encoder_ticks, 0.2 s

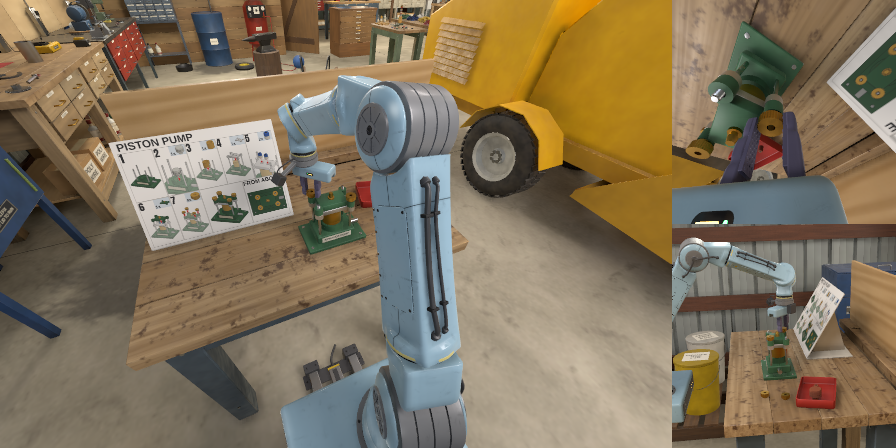R joints 15 27 23 89 -34 79 33, 580 7 153, 0 0 -100, 71 71 0, 26. Torso joints 381. Base. Camera 16 153 573, 67 -28 -69, -38 -92 0
2216,2352,2308,3057,1665,2947,2422,26,381,0,0,2048

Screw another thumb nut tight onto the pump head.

2171,2346,2232,3054,1707,2935,2705,16,381,0,0,2048
